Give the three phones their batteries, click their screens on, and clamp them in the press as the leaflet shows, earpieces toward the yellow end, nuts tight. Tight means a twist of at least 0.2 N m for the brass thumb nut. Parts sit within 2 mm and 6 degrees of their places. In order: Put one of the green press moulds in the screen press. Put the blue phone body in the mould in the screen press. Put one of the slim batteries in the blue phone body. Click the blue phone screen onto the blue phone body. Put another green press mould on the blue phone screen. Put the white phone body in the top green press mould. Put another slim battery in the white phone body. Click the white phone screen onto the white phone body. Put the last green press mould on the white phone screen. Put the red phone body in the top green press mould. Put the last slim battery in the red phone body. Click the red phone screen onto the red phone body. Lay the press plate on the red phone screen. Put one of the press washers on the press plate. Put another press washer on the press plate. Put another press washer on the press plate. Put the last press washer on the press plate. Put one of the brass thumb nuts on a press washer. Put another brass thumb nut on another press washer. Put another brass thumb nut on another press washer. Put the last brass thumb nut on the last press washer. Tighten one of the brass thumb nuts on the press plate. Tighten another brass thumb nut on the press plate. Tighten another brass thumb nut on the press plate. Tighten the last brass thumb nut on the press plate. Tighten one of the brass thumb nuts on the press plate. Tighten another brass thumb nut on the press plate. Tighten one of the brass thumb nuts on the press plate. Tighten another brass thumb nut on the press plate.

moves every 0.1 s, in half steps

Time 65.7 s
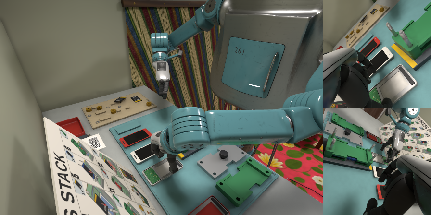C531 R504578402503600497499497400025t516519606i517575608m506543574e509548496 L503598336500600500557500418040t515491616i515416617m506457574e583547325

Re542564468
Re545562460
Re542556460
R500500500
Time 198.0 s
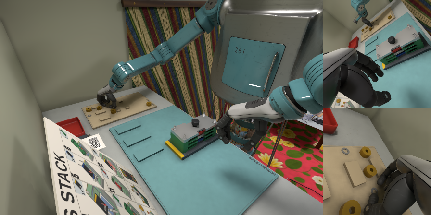C531 R434607429500600500409500542011t518528606i518566607m506544572e504552475 L549571329500600500582500443033t515477625i524429626m507429625e632551307

R497480497m500500497
R499476499t500499501i500501501m500500502
R500476500
R500478500
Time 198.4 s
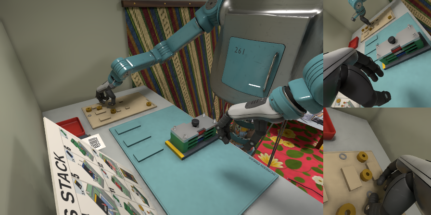C531 R434603429500600500409500542011t518528606i518566608m506544573e503551476 L549571329500600500582500443033t515477625i524429626m507429625e632551307

R500482500
hold
hold
hold
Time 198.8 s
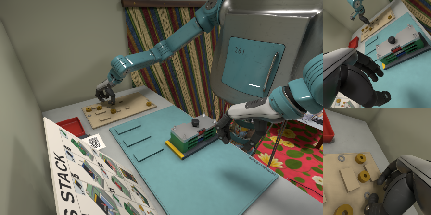C531 R434601429500600500409500542012t518528606i518566608m506544574e503551476 L549571329500600500582500443033t515477625i524429626m507429625e632551307

R501512499
R503524497
R501530499
R500528500
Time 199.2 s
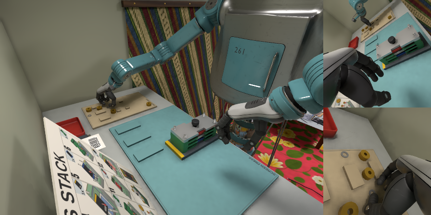C531 R434606429500600500409500542012t518528606i518566608m506544574e504552475 L549571329500600500582500443033t515477625i524429626m507429625e632551307

R501522501
R501514501
R501508499
hold
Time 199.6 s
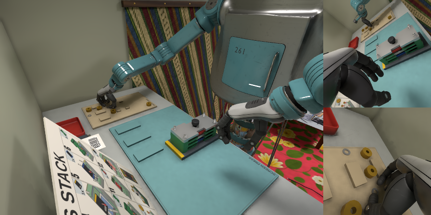C531 R435607429499600500409499542012t518528606i518566607m506544574e504553475 L549571329500600500582500443033t515477625i524429626m507429625e632551307

hold
Rt500505500i500496500
R500504500
Ri501495500
R501502499i501495500
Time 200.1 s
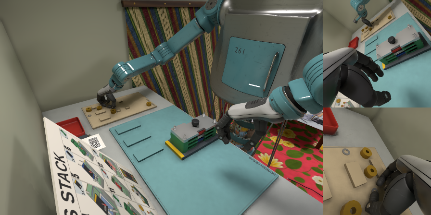C531 R434608429499600500409499542006t518532606i518563608m506544574e504553475 L549571329500600500582500443033t515477625i524429626m507429625e632551307

R501502499499500499500t500501500i501495500
Rt500501500i500495500
Rt500502500i500495500
Rt500503500i500495500
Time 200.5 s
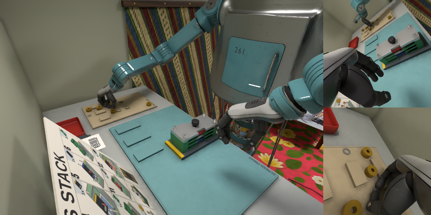C531 R435608429500600500409500542001t518534606i518557608m506544574e505553475 L549571329500600500582500443033t515477625i524429626m507429625e632551307

Rt500503500i501495500
Rt500503500i501495500
R500502500t500503500
Rt500503500i500498500
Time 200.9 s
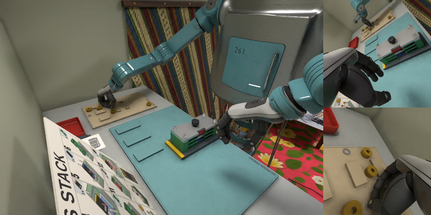C531 R435608429500600500409500542000t518538607i520551608m506544574e504553475 L549571329500600500582500443033t515477625i524429626m507429625e632551307

Rt500504500
Rt500504500
R500504500t500500499
Rt501502498i501496498m500500499
Rt501503498m500500497
hold
Rm500500497
Rm500500497
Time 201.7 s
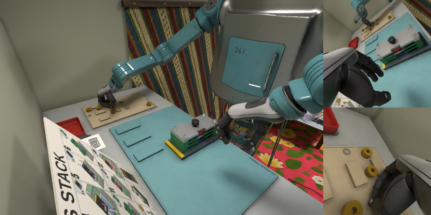C531 R435608429500600500409500542000t518540606i520550607m506544570e504553475 L549571329500600500582500443033t515477625i524429626m507429625e632551307

Rm500500497
Rt500502499i500499499
Rt500496501i499506500m500500502
Rt500491501i499513501m500500505
R501502501t500489501i498514501m500500506
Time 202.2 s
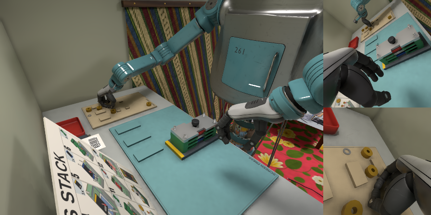C531 R435608429500600500409500542000t518537606i519556607m506544570e505553475 L549571329500600500582500443033t515477625i524429626m507429625e632551307

Rt500490500i498511501m500500502
Rt500491501i498510501m500500502
Rt500497500i498507501m500500501
Ri499506501
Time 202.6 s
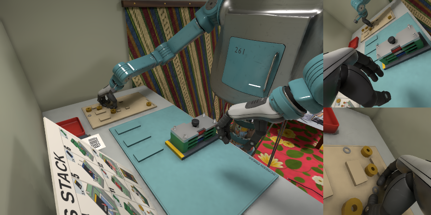C531 R435608429500600500409500542013t518526607i518565607m506544574e505553475 L549571329500600500582500443033t515477625i524429626m507429625e632551307

Rt500502500
hold
R496496499
R496486499
R496480499i499502501
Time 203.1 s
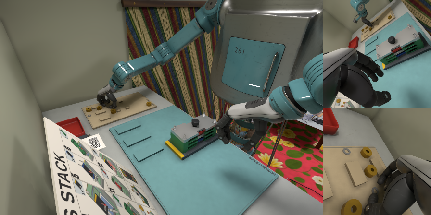C531 R435607429500600500409500542013t518528607i517569608m506544574e504553475 L549571329500600500582500443033t515477625i524429626m507429625e632551307

R499476501i500498500
R501476501i501497500
R500476500
R500482500i500498500
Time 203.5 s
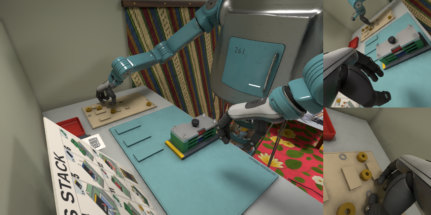C531 R435602429500600500409500542012t518528607i518567608m506544574e504552476 L549571329500600500582500443033t515477625i524429626m507429625e632551307

hold
hold
hold
R500514500
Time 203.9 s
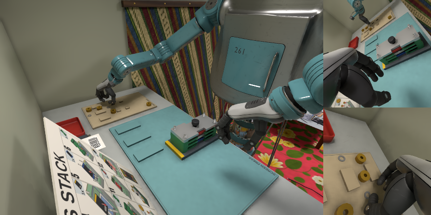C531 R435601429500600500409500542012t518528607i517566608m506544574e503551476 L549571329500600500582500443033t515477625i524429626m507429625e632551307

R500526500
R500532500
R500528500
R501522499
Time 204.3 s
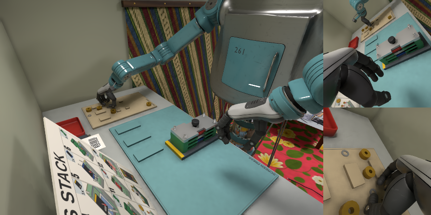C531 R435607429500600500409500542012t518528607i517566608m506544574e505553475 L549571329500600500582500443033t515477625i524429626m507429625e632551307

R500514500
R499508499
hold
hold
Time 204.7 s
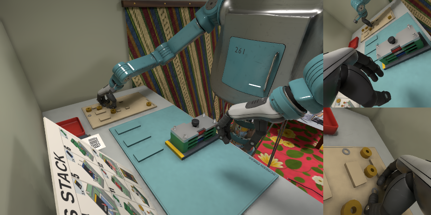C531 R435608429499600500409499542011t518528607i517566608m506544574e505553475 L549571329500600500582500443033t515477625i524429626m507429625e632551307

Rt500502500i500498500
R501504499t500504500i501495500
hold
R500502497t500503500i501495500
Rt500502500i500495500
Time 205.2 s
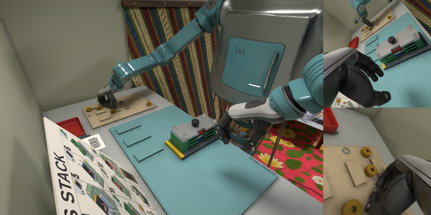C531 R435608429499600500409499542005t518532607i518561608m506544574e505553475 L549571329500600500582500443033t515477625i524429626m507429625e632551307

Rt500502500i500495500
Rt500502500i501495500
R500500500t500500499i500499499
Rt500502498i500498498m500500497
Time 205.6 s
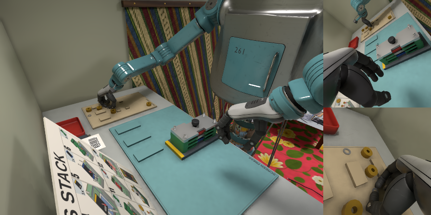C531 R435608429500600500409500542003t517532607i518558608m506544574e505553475 L549571329500600500582500443033t515477625i524429626m507429625e632551307

R500502500
R500502500i500497499m500500497
R500504500m500500497
Rm500500497
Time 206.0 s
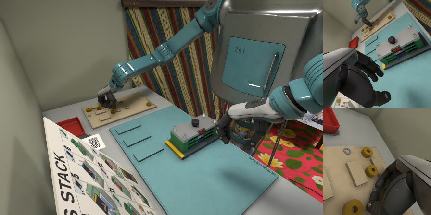C531 R435608429500600500409500542003t517533607i518558608m506544571e505553475 L549571329500600500582500443033t515477625i524429626m507429625e632551307

hold
hold
Rt501503499i501496499m500500499
Rm500500498
Rt501503498i501496498
Rt500504498m500501498
R500504500m500501498
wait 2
